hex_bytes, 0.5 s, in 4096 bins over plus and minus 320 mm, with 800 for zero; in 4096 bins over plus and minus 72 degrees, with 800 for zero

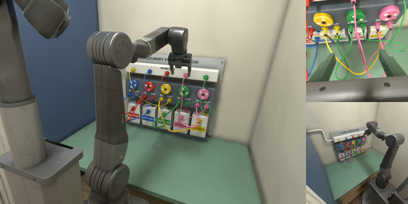R 158 169 925, 20 81 55, 94 0 -35, 80. Base. Camera 663, 1 35 94, 100 -4 0

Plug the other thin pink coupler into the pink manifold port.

5537FA6627FD71A7FF461800800800
